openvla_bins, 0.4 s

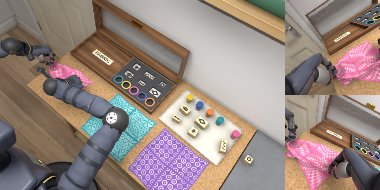R -343 -34 1220, -23 38 90, 67 -60 42, 0, tips 15 39 125, 17 53 126, 6 44 75, -10 40 66, -21 39 60. L -467 -158 1273, 10 58 81, -64 65 -40, 0, tips 13 -44 122, 23 -49 125, 6 -56 122, -10 -43 56, -22 -42 51. Base. Camera 1081, 2 -51 -86

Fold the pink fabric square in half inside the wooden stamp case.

128 128 129 128 128 128 0 128 132 127 129 125 127 128 128 128 128 128 128 128 128 128 128 128 128 128 128 128 0 128 128 128 128 128 128 128 128 128 128 128 128 128 128 128 128 128 128
